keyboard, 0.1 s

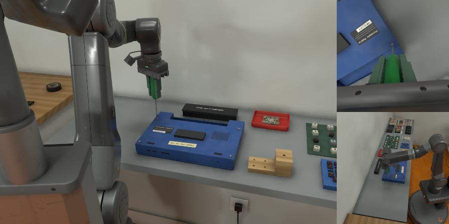R -73 471 1022, 1 100 0, -69 1 72, 24. Base. Camera 1438, -3 47 88, 100 5 0

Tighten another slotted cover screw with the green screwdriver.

> d1 f1 s1 x24
